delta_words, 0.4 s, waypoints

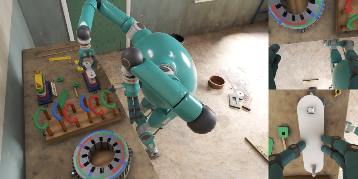R -265 725 933, 0 100 0, 91 0 41, 29, tips 0 -23 145, 12 23 146, -12 23 146. L 2 575 491, 0 100 0, -25 0 97, 126, tips 0 75 145, 12 -74 147, -12 -74 147. Base. Camera 846, 2 70 71, 100 -3 0

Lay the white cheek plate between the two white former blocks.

R left 1 down 30 away 1 close 15t500507498i500495499m500494499 L right 0 B500500500
